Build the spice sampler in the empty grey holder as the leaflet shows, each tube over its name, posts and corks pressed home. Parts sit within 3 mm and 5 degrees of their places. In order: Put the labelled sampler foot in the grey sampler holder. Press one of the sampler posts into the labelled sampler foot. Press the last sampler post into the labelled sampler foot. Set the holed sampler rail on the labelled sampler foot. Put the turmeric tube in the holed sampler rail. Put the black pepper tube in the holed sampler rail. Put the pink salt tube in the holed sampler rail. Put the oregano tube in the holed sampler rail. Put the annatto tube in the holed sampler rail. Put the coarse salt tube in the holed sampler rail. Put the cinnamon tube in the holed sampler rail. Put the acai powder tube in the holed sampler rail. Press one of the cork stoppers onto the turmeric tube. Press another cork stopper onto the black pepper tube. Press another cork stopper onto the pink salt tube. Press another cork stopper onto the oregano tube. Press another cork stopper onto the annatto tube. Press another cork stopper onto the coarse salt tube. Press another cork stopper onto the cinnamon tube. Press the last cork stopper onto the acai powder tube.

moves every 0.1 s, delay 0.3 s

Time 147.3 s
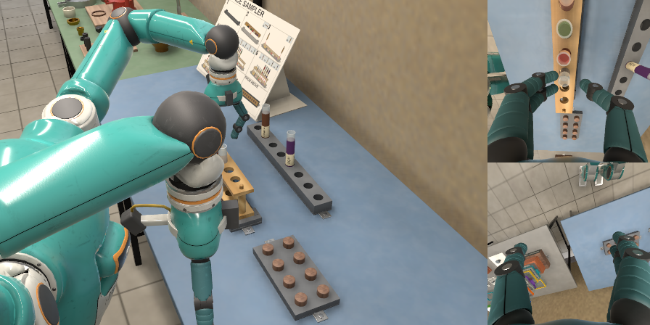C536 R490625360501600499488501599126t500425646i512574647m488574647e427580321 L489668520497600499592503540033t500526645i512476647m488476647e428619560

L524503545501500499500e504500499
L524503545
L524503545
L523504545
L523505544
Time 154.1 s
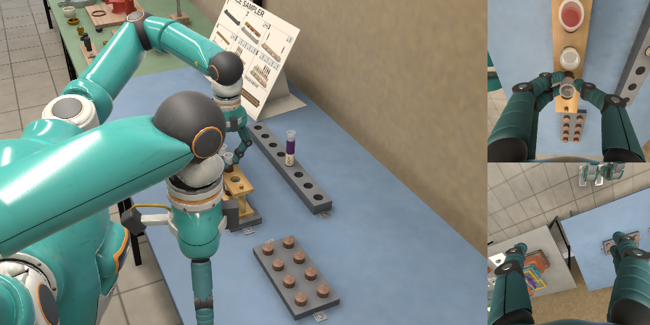C536 R490625360500600499488501599126t500425646i512574647m488574647e427580321 L490679506499600500591501541012t500516645i512486646m488487646e438621558

Lt500497499i500503499m500503499
Lt500501500i500499500m500499500
Lt500502500i500498500m500498500
L500498500t500503500i500497500m500497500
L500489500t500504500i500496500m500496500
L501478501t500509500i500491500m500490500
L503476503t500506500i500493500m500492500
L508480506
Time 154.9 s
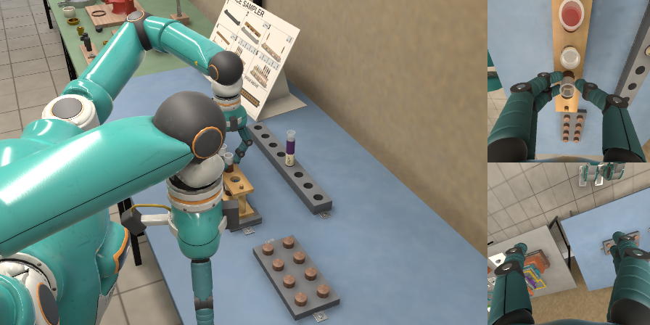C536 R490625360500600499488501599126t500425646i512574647m488574647e427580321 L490677506499600500591501541019t500519645i512483646m488484647e438620558

L520486514
L531492522
L537498527e513502495
L539502530e514501494
L541503530
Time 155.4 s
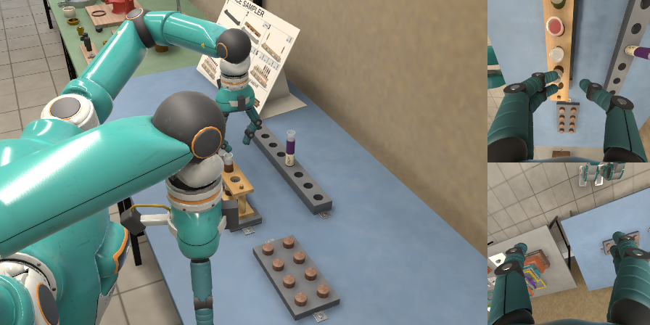C536 R490625360501600499488501599126t500425646i512574647m488574647e427580321 L498668512499600499591501541032t500525645i512476647m488476647e440619557

L540504530
L540506530
L537506527
L528507521
L520507515
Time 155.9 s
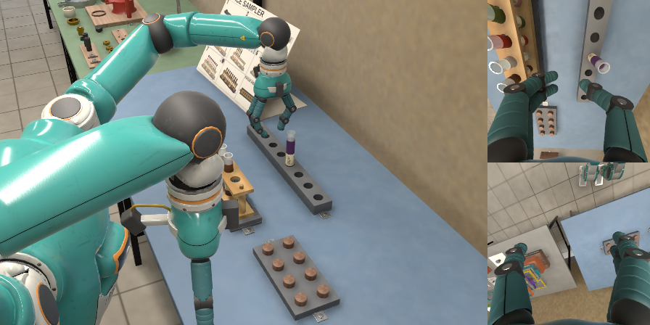C536 R490625360501600499488501599126t500425646i512574647m488574647e427580321 L520669529498600499591502541032t500525645i512476647m488476647e451622552

L511506508
L505504503
hold
L500501500
hold
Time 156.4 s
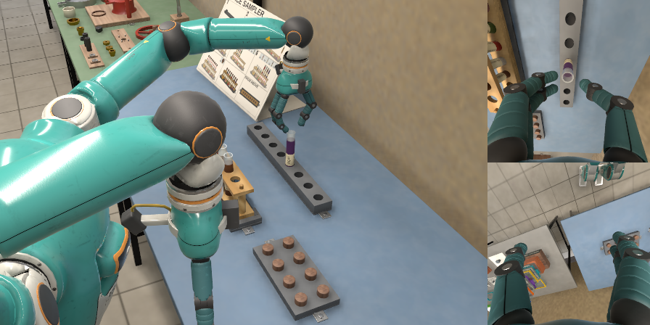C536 R490625360501600499488501599126t500425646i512574647m488574647e427580321 L529672536499600499591502541032t500525645i512476647m488476647e457624549

hold
hold
L500510500500501500500
L500520500t500496500i500504500m500505500
L500523500t500495500i500505500m500506500
L500520500t500495500
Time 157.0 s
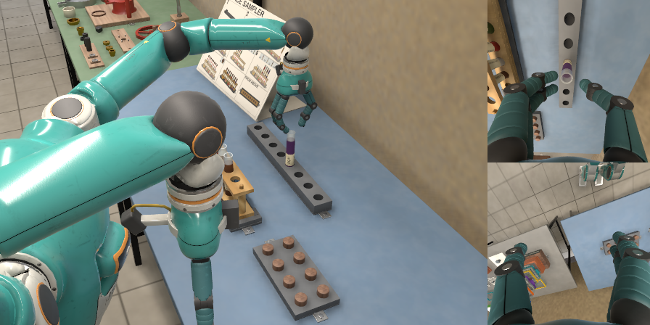C536 R490625360500600499488501599126t500425646i512574647m488574647e427580321 L529673536499600499591501541032t500525645i512476647m488476647e457625549

L500512500t500495500i500505500m500506500
Lt500495500i500505500m500506500
Lt500495500i500505500m500506500
Lt500495500i500505500m500506500
Lt500501500i500505500m500501499
